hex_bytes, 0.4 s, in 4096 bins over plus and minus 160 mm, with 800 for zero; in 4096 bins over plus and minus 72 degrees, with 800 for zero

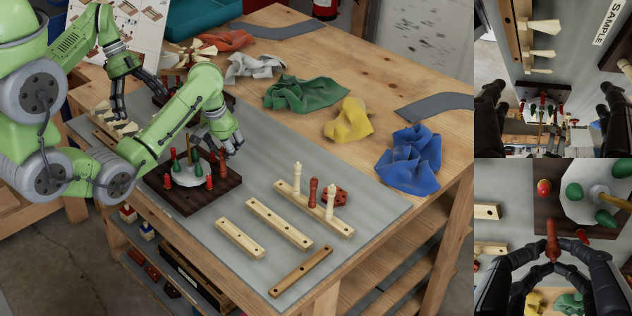R -49 908 1117, 15 97 21, -75 -3 66, 10, tips 18 -13 146, 18 13 146, -18 6 144, -18 -4 144. L -288 877 1290, 37 87 -33, 67 0 74, 126, tips 18 74 147, 18 -74 147, -18 -74 147, -18 74 147. Base. Camera 1885, -2 64 77, 100 2 0

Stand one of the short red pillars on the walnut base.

80980081D7FF7FD800FFF8038187F78007E17F88007E47F08008117F0800800800800800800000800800800800800800800800800800800800800800800
